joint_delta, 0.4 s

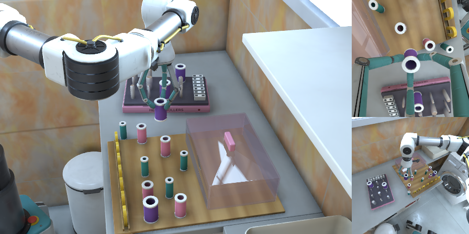R joints 72 86 -72 106 -92 89 106, 406 -436 965, 0 0 -100, -8 100 0, 31, tips 0 -21 199, 19 11 199, -20 11 199. Torso joints 390. Base. Camera -328 -1226 1678, 58 57 -58, 71 -71 0

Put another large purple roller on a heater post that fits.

R580336456461485545621485t500510497i485493495m515492495 B500500500
